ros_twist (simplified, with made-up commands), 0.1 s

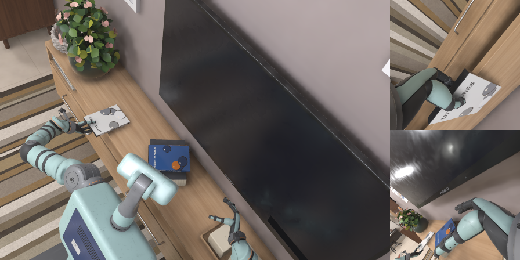R 504 -91 861, -29 95 -9, 95 28 -13, 81, tips 13 -10 103, 18 89 104, 3 90 105. L 366 683 584, 99 -14 1, -1 1 100, 10, tips 13 -24 104, 18 -46 105, 4 -47 105. Camera -53 -442 2176, 42 42 -80, 81 -58 12

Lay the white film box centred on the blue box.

right_twist: {linear: {x: 0.000, y: 0.000, z: 0.000}, angular: {x: 0.00, y: 0.00, z: 0.00}}
right_gripper: {position: 0.081}
right_thumb: {thumb_x: 0.000, thumb_y: 0.000, thumb_z: 0.000}
right_index: {index_x: 0.000, index_y: 0.000, index_z: 0.000}
right_middle: {middle_x: 0.000, middle_y: 0.000, middle_z: 0.000}
left_twist: {linear: {x: 0.023, y: -0.062, z: 0.175}, angular: {x: -0.03, y: -0.17, z: 0.01}}
left_gripper: {position: 0.000}
left_thumb: {thumb_x: 0.000, thumb_y: 0.000, thumb_z: 0.000}
left_index: {index_x: 0.000, index_y: 0.000, index_z: 0.000}
left_middle: {middle_x: 0.000, middle_y: 0.000, middle_z: 0.000}
